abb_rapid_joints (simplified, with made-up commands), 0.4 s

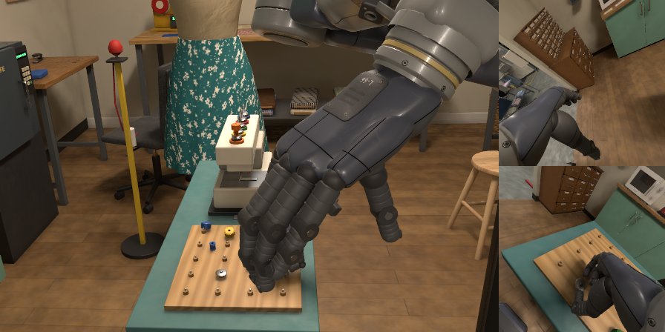R joints 85 34 -135 97 3 -39 47, 371 -99 17, -4 13 -99, 96 27 0, 17, tips 17 24 107, 17 69 108, 6 44 74, -10 40 66, -21 39 60. L joints -3 106 73 106 -72 -99 -83, 379 470 451, 0 0 -100, -96 -29 0, 96, tips 15 12 123, 21 -106 124, 4 -106 125, -13 -107 122, -28 -104 102. Torso joints 672. Base. Camera 437 805 661, 0 -92 -39, -100 2 -4
T_ROB_R: MoveAbsJ [85.2,34.4,-135.1,97.0,3.5,-39.1,47.0], v10, fine, tool0;
T_ROB_R: g_MoveTo 17.2;
T_ROB_R: Set_thumb [16.9,24.4,106.6];
T_ROB_R: Set_index [16.9,69.5,107.8];
T_ROB_R: Set_middle [6.5,43.8,73.8];
T_ROB_R: Set_ring [-9.8,39.8,66.3];
T_ROB_R: Set_little [-21.1,38.7,60.0];
T_ROB_L: MoveAbsJ [-3.1,105.5,73.1,106.2,-72.4,-99.2,-83.3], v10, fine, tool0;
T_ROB_L: g_MoveTo 96.0;
T_ROB_L: Set_thumb [15.1,12.0,123.1];
T_ROB_L: Set_index [21.1,-105.7,124.2];
T_ROB_L: Set_middle [4.0,-106.2,125.3];
T_ROB_L: Set_ring [-12.5,-106.9,121.5];
T_ROB_L: Set_little [-28.1,-104.4,102.2];
Set_torso [671.9];
Set_base [0.0,0.0,0.0];

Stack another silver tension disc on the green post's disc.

T_ROB_R: MoveAbsJ [85.3,34.4,-135.2,96.9,3.3,-38.9,47.1], v10, fine, tool0;
T_ROB_R: g_MoveTo 10.4;
T_ROB_R: Set_thumb [17.8,28.1,106.6];
T_ROB_R: Set_index [18.2,61.7,107.9];
T_ROB_R: Set_middle [6.5,43.8,73.9];
T_ROB_R: Set_ring [-9.8,39.9,66.4];
T_ROB_R: Set_little [-20.8,38.6,59.9];
